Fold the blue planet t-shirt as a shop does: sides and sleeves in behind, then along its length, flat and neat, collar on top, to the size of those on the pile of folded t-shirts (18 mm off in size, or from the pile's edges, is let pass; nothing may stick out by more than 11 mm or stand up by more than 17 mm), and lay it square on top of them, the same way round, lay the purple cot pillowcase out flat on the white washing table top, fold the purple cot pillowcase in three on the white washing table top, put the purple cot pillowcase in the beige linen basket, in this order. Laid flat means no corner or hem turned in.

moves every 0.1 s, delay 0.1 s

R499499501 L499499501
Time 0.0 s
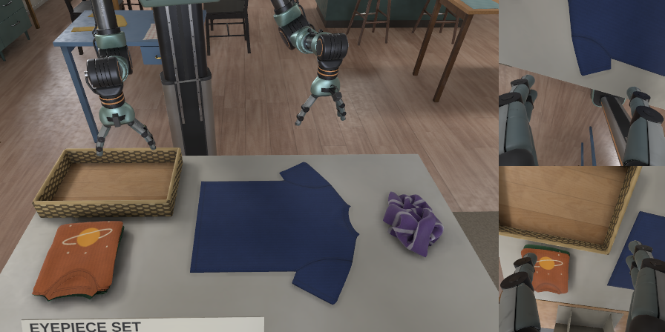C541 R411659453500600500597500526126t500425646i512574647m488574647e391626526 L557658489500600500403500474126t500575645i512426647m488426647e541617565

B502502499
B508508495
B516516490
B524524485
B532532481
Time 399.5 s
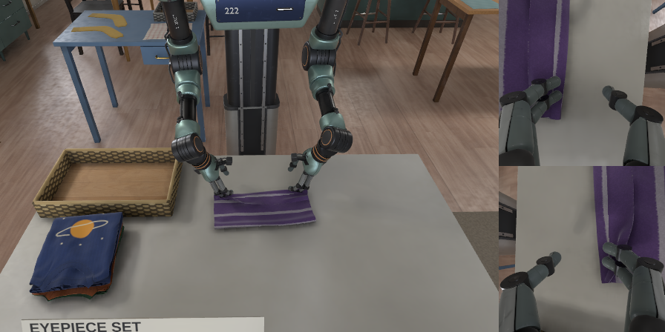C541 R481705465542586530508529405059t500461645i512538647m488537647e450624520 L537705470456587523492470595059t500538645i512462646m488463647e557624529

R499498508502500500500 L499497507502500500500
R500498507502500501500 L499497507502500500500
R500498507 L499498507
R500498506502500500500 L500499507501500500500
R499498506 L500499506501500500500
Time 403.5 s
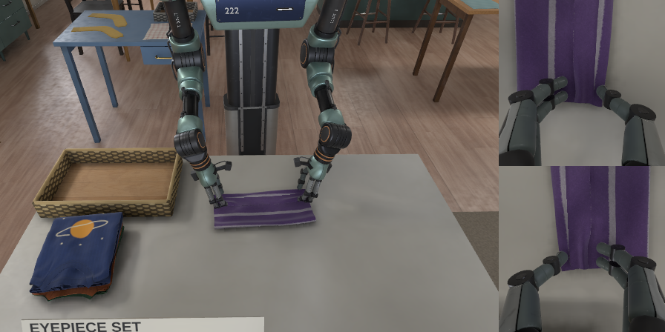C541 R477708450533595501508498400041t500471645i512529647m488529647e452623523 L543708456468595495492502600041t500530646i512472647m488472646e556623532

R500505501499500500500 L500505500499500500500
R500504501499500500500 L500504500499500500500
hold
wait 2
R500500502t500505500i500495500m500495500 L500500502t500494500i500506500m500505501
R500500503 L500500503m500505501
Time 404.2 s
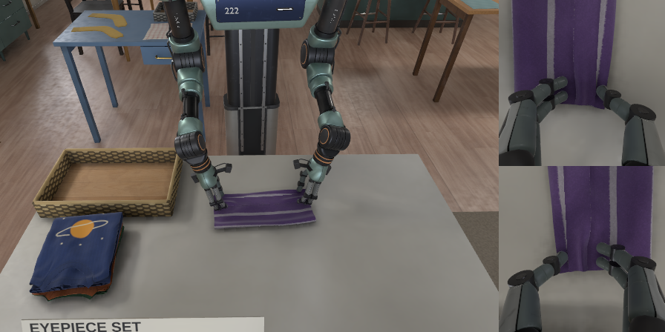C541 R477710450533595499508497400041t500471645i512529647m488529647e452623523 L543710455468595494492503600041t500530646i512472647m488472646e556623531

R500500504i500495500m500495500 L500500504t500494500i500506500m500505500
R500499504t500505500i500495500m500495500 L500499504t500494500i500506500m500506500
R500499504t500505500i500495500m500495500 L500499504t500494500i500506500m500506500
R500499503499500500500i500495500m500495500 L499500504499500500500t500494500i500506500m500506500
R500499503498500500500t500505500i500495500m500495500 L499500504498500500500t500494500i500506500m500506500
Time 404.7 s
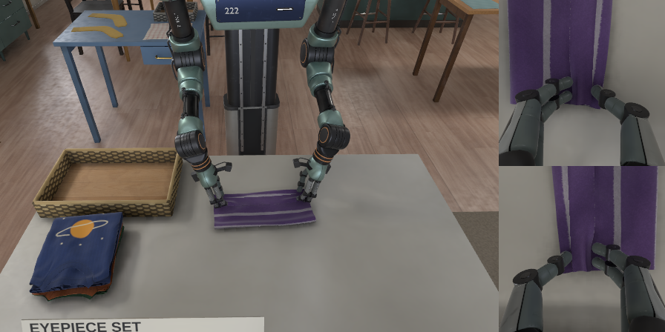C541 R477711452532595500508497400027t500478645i512522647m488521647e452622524 L543710457468595494492503600024t500521646i512480647m488479647e556623533

R499500504t500504500i500495500m500495500 L499499504498500500500t500494500i500506500m500506500
R499500505498500499500t500504500i500495500m500495500 L500499504498500500500t500494500i500506500m500506500
R499499504497500499500t500504500i500495500m500495500 L500499504497500500500t500494500i500506500m500506500
R500499504496500500500t500504500i500495500m500495500 L500500504496500499500t500494500i500506500m500506500
R500500504496500500500t500504500i500495500m500495500 L500500504496500499500t500494500i500506500m500506500
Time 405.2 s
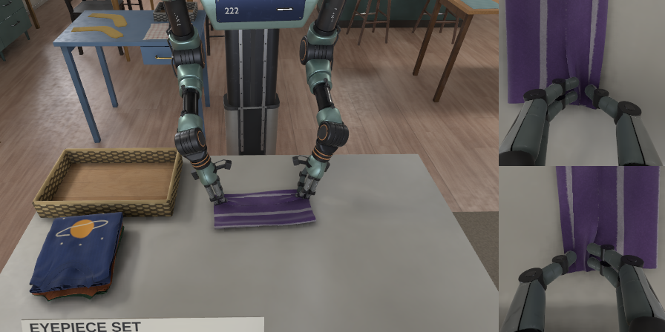C541 R477710453533594496508493401014t500484645i512515647m488515647e451621527 L543710459468594491491507599007t500512646i512488647m488487647e555621536

R500500505495500499500t500504500i500495500m500495500 L499500504495500500500t500494500i500506500m500507500
R500499504494500499500t500504500i500495500m500495500 L499499504494500500500t500494499i500506499m500507499
R500499504495500500500t500504500i500495500m500495500 L500499504495500500500t500494499i500507499m500507499
R500499502496500500500t500504500i500494500m500495500 L500499502496500499500t500497498i500503498m500504498
Rt500504500i500494500m500494500 Lt500493497i500506498m500507497
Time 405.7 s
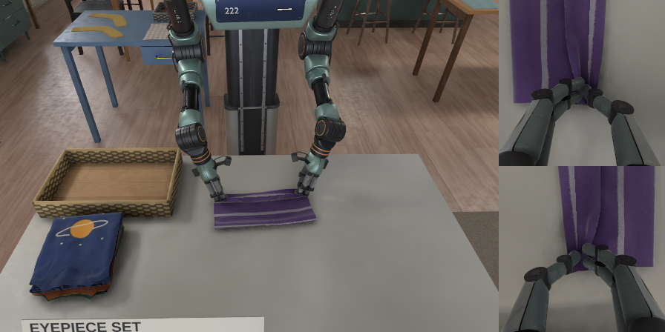C541 R477710455534593488508485402001t500490645i512508647m488508647e451619532 L543710460468593483492515598000t500505646i512496647m488494648e555619541

Rt500505500i500494500m500494500 Lt500488494i500509496m500511495
Rt500505500 L500500500i500509496m500511495
Rt500505500m500496499
Rt500503498i500496498m500495498
Rt500508496i500492496m500491496
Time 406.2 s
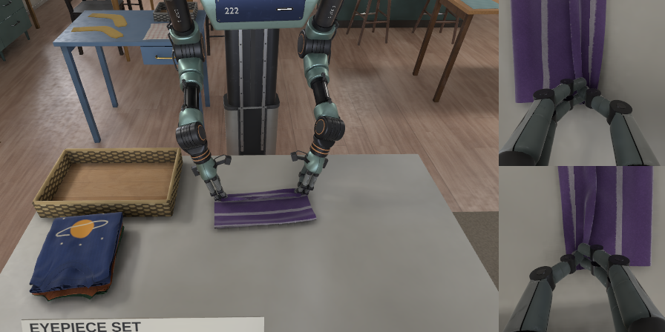C541 R477710455534593487508483402000t500494647i512503648m488504648e451619533 L543710461469593481492517598000t500502645i512498646m488499646e554619542

Rt500511494i500489495m500488495
Rt500512494m500489495
R500500500
hold
hold
hold
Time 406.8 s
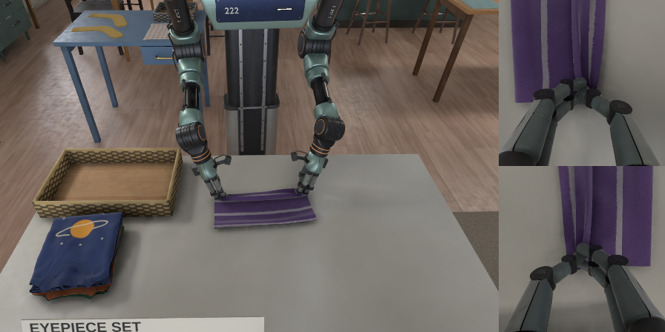C541 R477710455534593487508483402000t500496645i512501647m488499646e451619533 L543710461469593481492517598000t500502645i512498646m488499645e554619542

R500499500 L500499500
R500498499 L500498499
R500496499 L500496498
R500495498 L500495497
R500495497 L500494497
R501494496 L500494496
R501493494 L501493495
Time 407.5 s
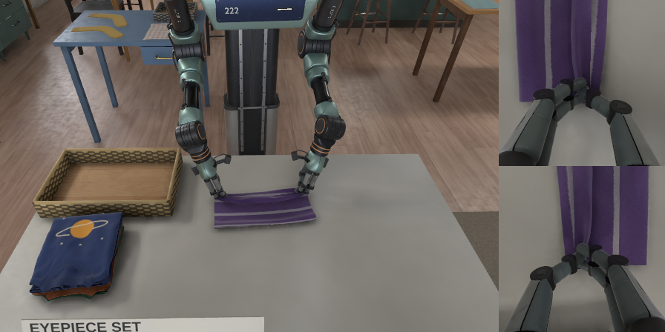C541 R476709454534593487508483402000t500496645i512501647m488499646e451619533 L543709460469593481492517598000t500502645i512498646m488499645e554619542

R501493494 L501493494
R501492492 L501492492
R501492492 L501492491
R501492491 L501492491
R500492491 L501492491t500503501i500498500m500497501
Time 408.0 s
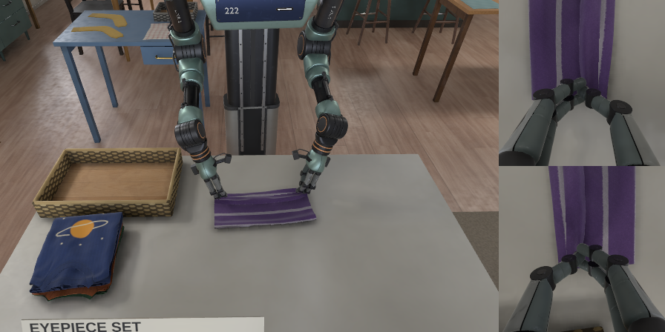C541 R477705451534593486508483402000t500496645i512501647m488499646e452619532 L543705456469593481492517598000t500502645i512498646m488499645e554619540

R500493491t500499500i500503499m500505500 L500493491
R500494492t500498500m500506500 L500494492t500503501m500496501
Lt500502500m500498501
Rt500500499i500500499m500502500 Li500501500
Rt500502499i500498499m500501500 Lt500501500
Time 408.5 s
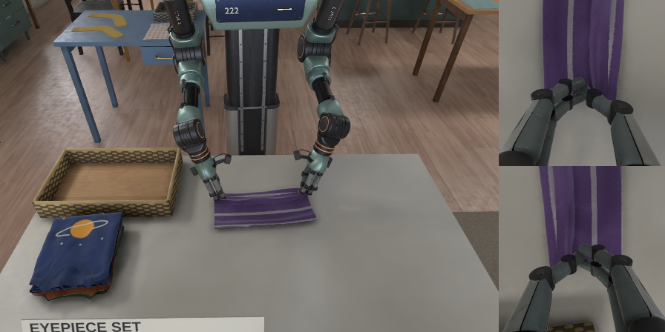C541 R477702447534593487508483402000t500495645i512504646m488502646e452620529 L543702452469593481492517598000t500504645i512496647m488498646e554620538

L500499501t500501500m500498500
R500499500t500501500
hold
Li500501499
hold
Lt500501499
hold
R502500501t500497500i500501500m500503501 L499500500500500501500t500504500i500498500m500495501
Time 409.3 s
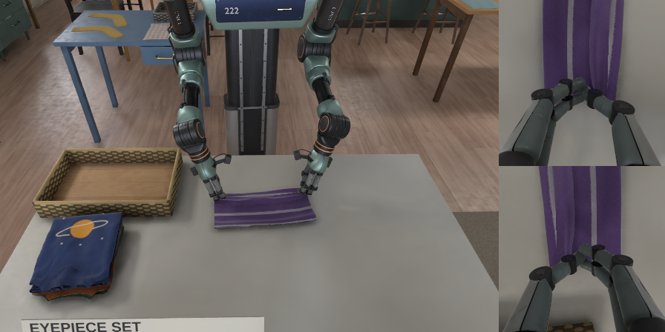C541 R477702447534593487508483402000t500496644i512504646m488503646e452620529 L543702452469593481492517598000t500504644i512497646m488498645e554620538

R505500501500500499500t500482502i500516502m500518503 L496500499500500502500t500519504i500483503m500479504
R507500500501500497500t500464502i500528502m500531503 L494500499500500503500t500533503i500468502m500464503
R508499500501499497500t500462501i500533501m500534501 L492499499501501503500t500535501i500464501m500464501
R509499500501499497500t500472499i500528499m500528499 L491499499501501503500t500529499i500472499m500471499
R511500500502499496500i500519498m500518498 L489499498501500504500i500482498m500484498
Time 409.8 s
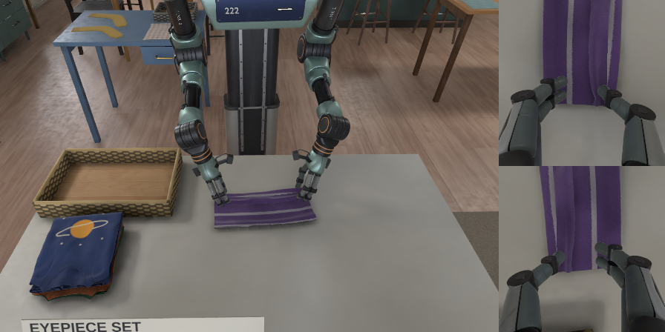C541 R480702447536592488508483402044t500467647i512526648m488528649e453621528 L541702452466592482492516598044t500532647i512472648m488469649e554621537

R511500500502500496500 L489500499501500505500t500507499
R511500500502500496500 L489501499501501505500i500496499
R511500500502499495500i500502500 L490501499501501505500
R510500500502499495500t500501500 L491500499501501505500
R508501500502499495500 L491500499501501505500
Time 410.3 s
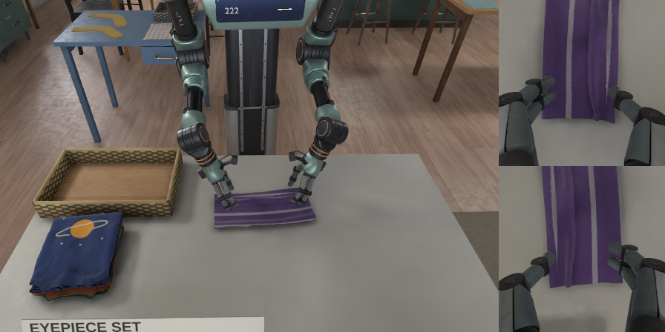C541 R486702447544589491508486401076t500453645i512545647m488546647e455621526 L535702451458589484492513599076t500547645i512454647m488453647e552621534

R508501501503499495500 L492500499502500505500t500499500m500501500
R506501501503499495500 L494501499502500505500
R504501500502500495500 L497501500501501506500
R502501500502500496500 L498501500501501505500
R501501501 L499501501
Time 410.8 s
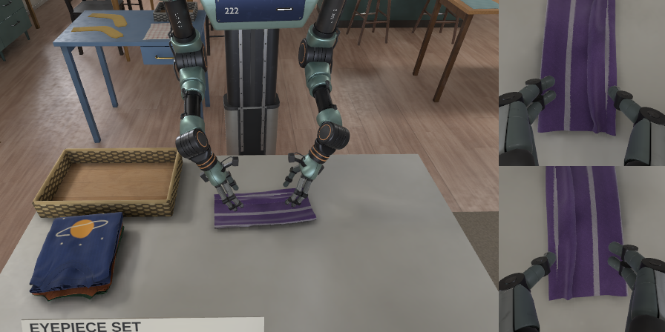C541 R489703447551586495508490401076t500453645i512546647m488546647e453623523 L532703451450585487492510599076t500547645i512454647m488454647e554623532

R500501501500500499500 L499502501
R500502501 L500502501
R500503501 L500502501
R500503501 L500503501
R500503501 L500504501
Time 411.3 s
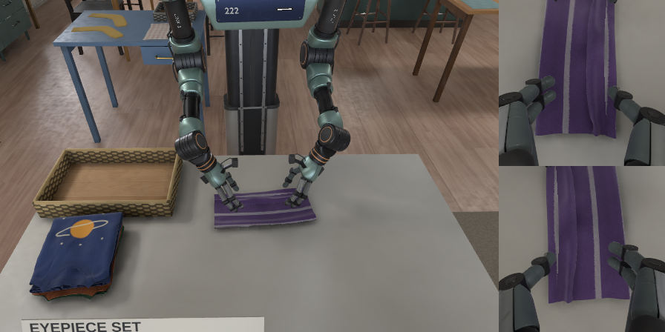C541 R489704447553585496508490401076t500453645i512546647m488546647e452623522 L531704451449585488492509599075t500547645i512454647m488454647e555623531

R500504501 L500504501
R500504501 L500503501
R499503502 L500503501
R499503502 L500503501
R500504502 L500504502
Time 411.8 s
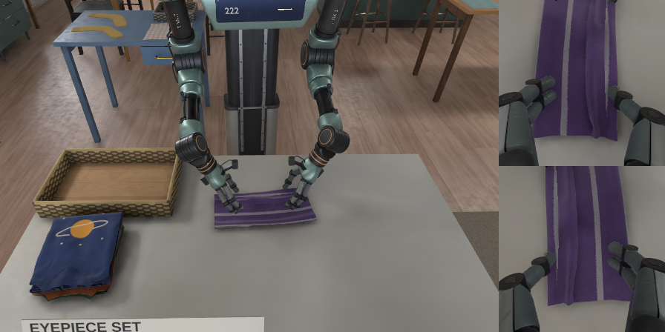C541 R489706447553585496508490401076t500453645i512546647m488546647e452623522 L531706451449585488492509599075t500547645i512454647m488454647e556623530

R500503501 L500503502
R500502501 L500503501
R500502500 L500502501
hold
hold
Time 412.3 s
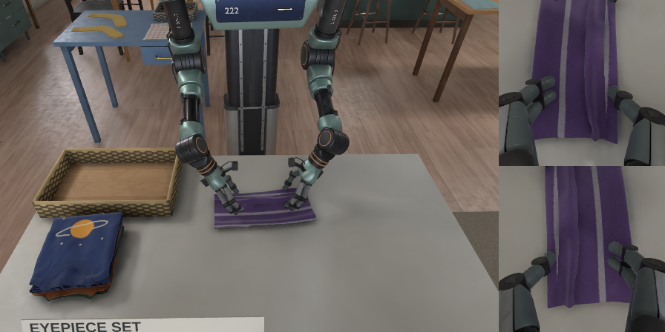C541 R489708448553585496508490401076t500453645i512546647m488546647e452623521 L532708452449585488492509599075t500547645i512454647m488454647e556623530

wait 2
R500500502 L500500501
R500501502 L500501501
R500503502 L500503502
R500503502 L500504502
R499503502 L500503502499500500500
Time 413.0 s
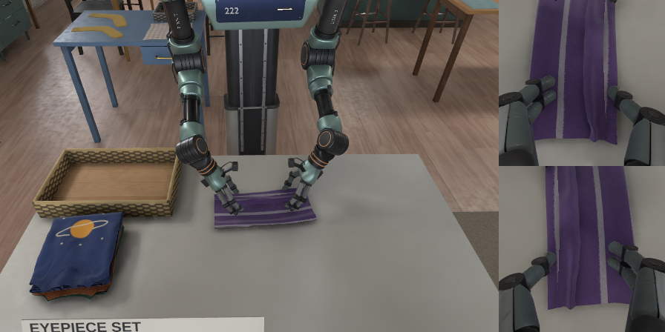C541 R489709448553585496508490401076t500453645i512546647m488546647e452623521 L532709452449585488492509599075t500547645i512454647m488454647e556623530

R499503502 L500503502
R500503502 L500503503
R500503502 L500503502
hold
hold
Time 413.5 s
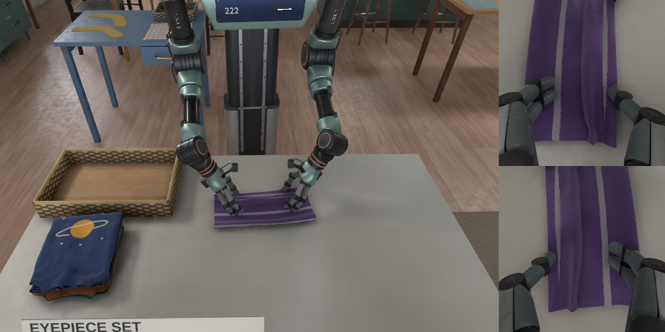C541 R489711449553585496508490401076t500453645i512546647m488546647e452623521 L531711453449585487492510599075t500547645i512454647m488454647e556623530

hold
R500500500 L500500500
R500501501 L500501501
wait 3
R500500500 L500500500
R500501500
hold
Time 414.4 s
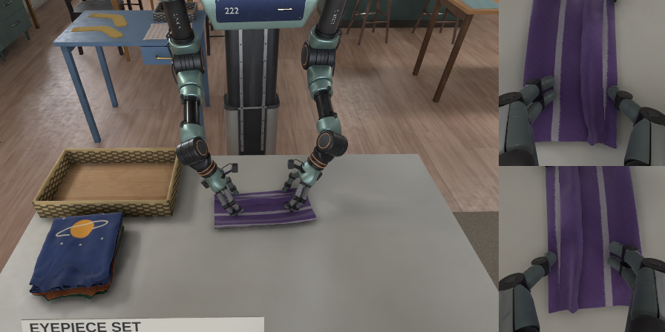C541 R489711449553585496508490401076t500453645i512546647m488546647e452624521 L532711453449585487492510599075t500547645i512454647m488454647e556623530

hold
L500501500
hold
R500501500
hold
hold
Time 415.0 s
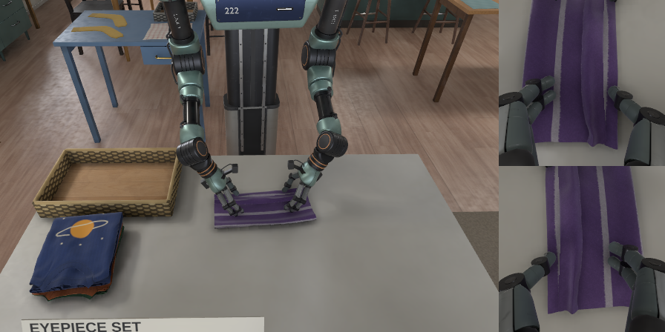C541 R489712449553585496508490401076t500453645i512546647m488546647e452624520 L532712453449585487492510599076t500547645i512454647m488454647e557624530

hold
R500501501 L499501501
hold
R500502501 Lt500500501
L500501500
Rt500500501
hold
Rt500495501i500504500m500504500 Lt500505500i500495500m500495500
R500502499t500491500i500507500m500506500 L499501499t500508500i500494500m500494500
R500502498t500490500i500506500 L499501498500500500500t500509500
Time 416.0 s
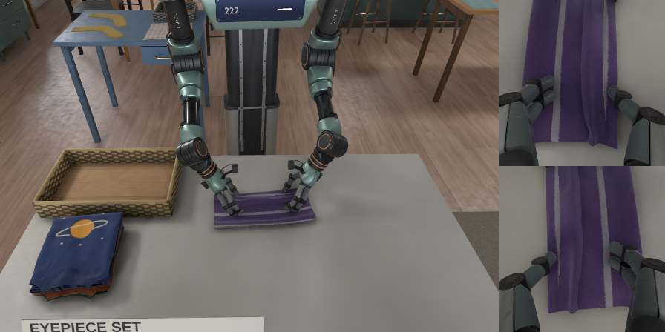C541 R489712449553585497508491401076t500453646i512546647m488547647e452624520 L532712453449585487492510599076t500547646i512453647m488453647e557624529

R500502499 L500502498t500509500i500497500
R500502500500499500500t500492500 L500502499t500507499
R500502500t500493499 L500501500500500500500
hold
hold
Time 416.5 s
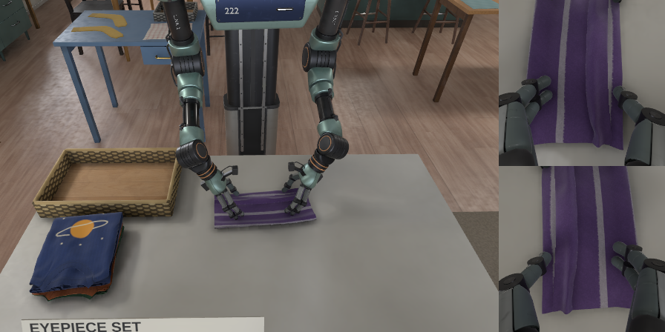C541 R489712447553585497509491401089t500446646i512552647m488552647e452624518 L532712451448585488491509599090t500555645i512448647m488448647e557624528

Rt500497499
Lt500501500
Rt500499500 Lt500501500
Lt500499500
Rt500500501
Rt500501500 Lt500498500
R500502501501500500500 L500501500501500500500
R500503501 L500502500502500500500
R500502500501500500500t500501500 Lt500498501
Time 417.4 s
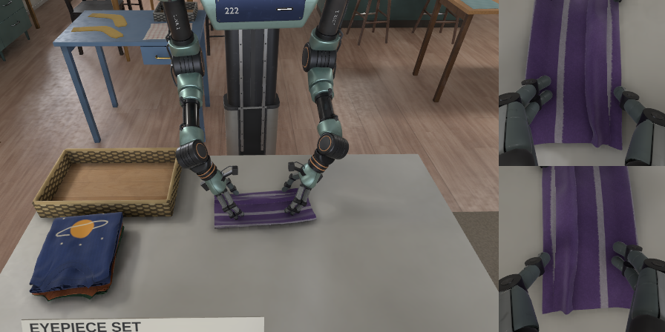C541 R489712447553585498509492401090t500445645i512552647m488552647e451624518 L532712451448585489491508599090t500555645i512448647m488448647e557624527

hold
Lt500497501m500499500
Rt500502501
hold
Lt500497500
Rt500497501i500505500m500505500 Lt500502500i500495500m500495500
R500502499t500494500i500507500m500509499 L500501499t500505500i500493500m500491500
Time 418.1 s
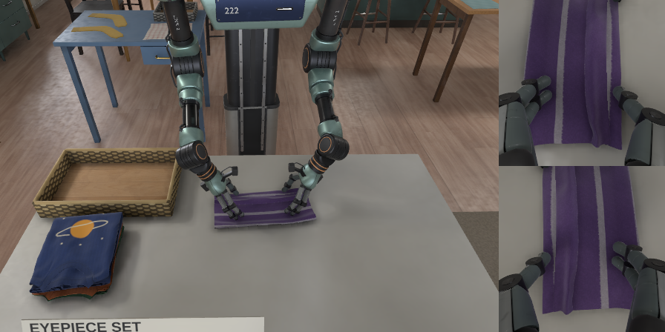C541 R489712447553585499509493401090t500445646i512552647m488552647e451625517 L532712451448585490491506599089t500554646i512448647m488448647e557624527

R500502498t500493500m500510499 L500501497500500500500t500506500m500490500
R500503498501500501500t500493499m500508499 L500502497501500500500t500506500m500492499
R500502499m500501500 L500501498t500505499m500497499
R500502500500500500500t500495499m500498501 L500501499t500505499m500499499
R500501500 Lm500501500
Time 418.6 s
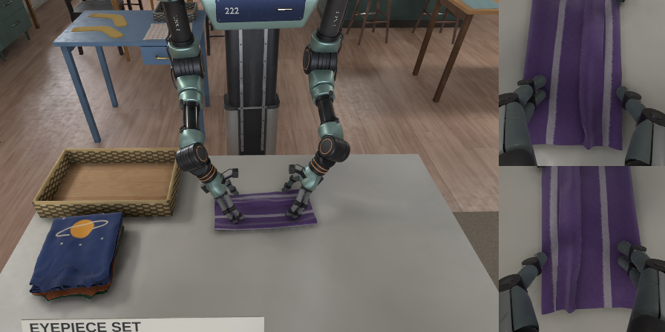C541 R489712446552585500509495401104t500439645i512558647m488561646e452625515 L532712450448585491491505599103t500560645i512442647m488439646e557625525

Rm500498501 Lt500503500
Rm500498500 L500501500m500501500
Rm500498500 Lt500501500
Rt500501500 Lt500499500m500501500
hold
Rt500502501 Lt500498501m500501501
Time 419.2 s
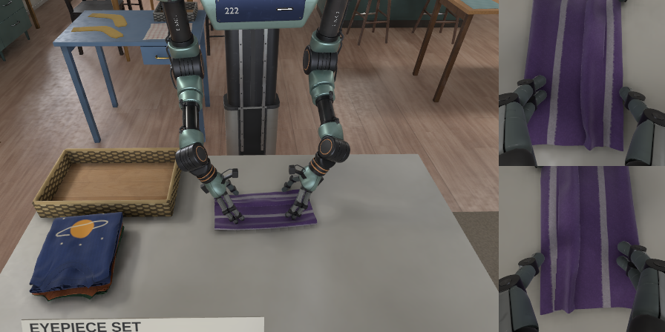C541 R489712445553585500509494401105t500437645i512558647m488559646e452625515 L532712449448585491491506599106t500564645i512442647m488440646e557625524

Rt500503501 L500500501t500497501
R500498501 L500497501m500502501
R500495501t500504501m500498501 L500494501t500496501
R500492501 L499492500i500502500m500502500
R500492501t500501500m500499500 L499492500t500494501i500505501m500504501
R500494501m500501500 L500494501t500500499i500499500m500500499
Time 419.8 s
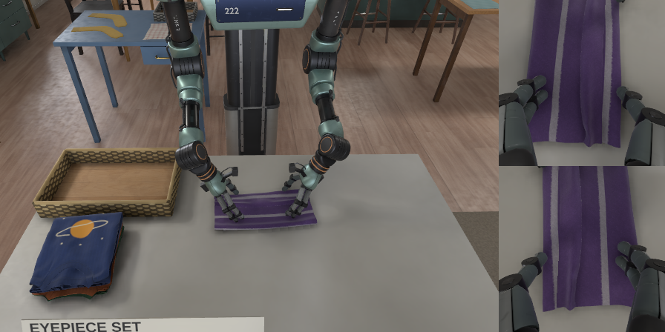C541 R489710445552585500509494401101t500440646i512558647m488558647e452625516 L532710449448585491491506599100t500560646i512442647m488442647e557625526

Lm500499500
hold
hold
R500499500t500508500i500492500m500493500 L500499500t500492500i500508500m500509500
R500498500499500500500t500512500i500489500m500489500 L499498500t500487501i500511500m500511500
Ri500489500m500489500 L499497500499500500500i500511500m500511500
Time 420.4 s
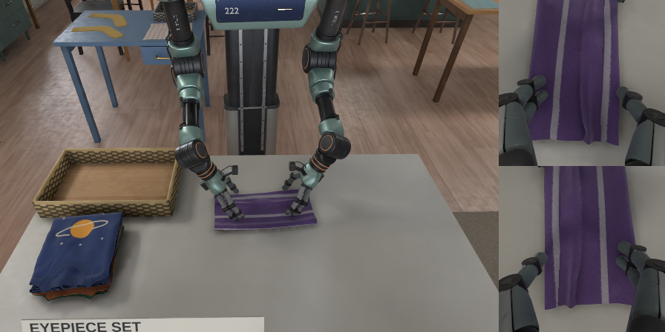C541 R489709446553585500509494401099t500442646i512557647m488558647e452625517 L532709450448585491491506599099t500559645i512442647m488443647e557625526

R500498501499500500500t500507500i500489500m500489500 Lt500493500i500511500m500511500
R500498501t500504500i500495500m500496500 L500498501499500500500t500497500i500504500m500504500
R500498501499500500500t500504500i500495500m500496500 L500498501499500500500t500497500i500505500m500505500
Rt500495500i500499500m500499500 Lt500505500i500501500m500501500
R500499501499500500500t500499500i500495500m500495500 L500500501499500500500t500501500i500505500m500505500
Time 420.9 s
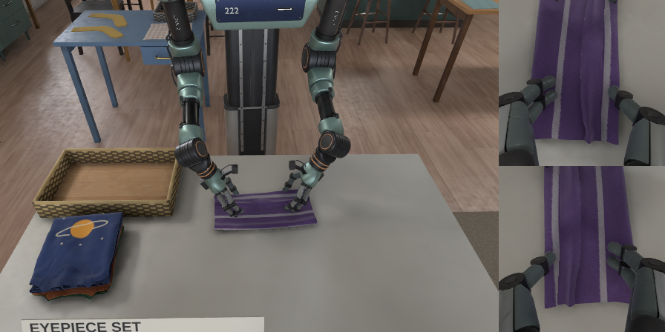C541 R489708445553585498509493401074t500454646i512544647m488545647e452624518 L532708449448585490491507599074t500547646i512456647m488456647e556624527

R500500501t500500499i500499500m500497500 Lt500497500i500502500m500502500
Rt500505500i500499500 L500501501499500500500
R500502502t500505500 L500502501t500495500
R500503502499500500500t500503500i500498500m500497500 L500503502i500503500m500503500
R500504502t500507499i500494499m500494499 L500503502i500500499m500499500
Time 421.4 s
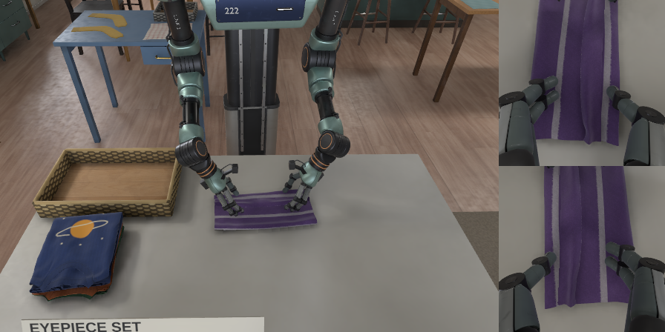C541 R489709446553585498509492401070t500455646i512541647m488542647e452624518 L532709450448585488491508599068t500544646i512459647m488459647e556624528

R500504502t500501500i500501500m500500499 L500503502m500499500
R500503501i500502500m500502500 L500503501i500498500
R500502501 L500503501
L500502501
R500501501
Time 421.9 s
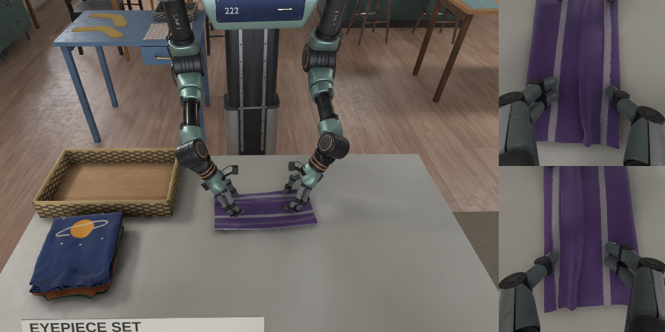C541 R490711446553585497509491401066t500457646i512541647m488541647e452624518 L532711450448585488491508599067t500543646i512458646m488459647e557624527

hold
hold
L500500501
R500501500 L500501501
L500502501
R499502501 L500502500
